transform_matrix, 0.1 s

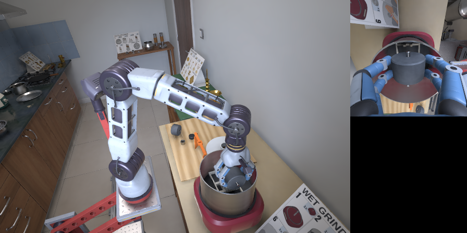R 673 -258 263, 0 0 -100, -100 2 0, 67, tips 18 -42 146, 18 41 146, -18 41 146, -18 -42 146. Base. Camera 419 -671 870, 14 81 -56, 96 -25 -12
matrix: -0.018 -1.000 0.004 0.673 -1.000 0.018 -0.001 -0.258 0.001 -0.004 -1.000 0.263; gripper: 0.067; thumb: 0.018 -0.042 0.146; index: 0.018 0.041 0.146; middle: -0.018 0.041 0.146; ring: -0.018 -0.042 0.146
base: 0.000 0.000 0.000

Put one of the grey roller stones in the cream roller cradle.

matrix: -0.018 -1.000 0.005 0.674 -1.000 0.018 -0.002 -0.258 0.002 -0.005 -1.000 0.254; gripper: 0.052; thumb: 0.018 -0.005 0.136; index: 0.018 -0.009 0.127; middle: -0.018 -0.010 0.126; ring: -0.018 0.008 0.128
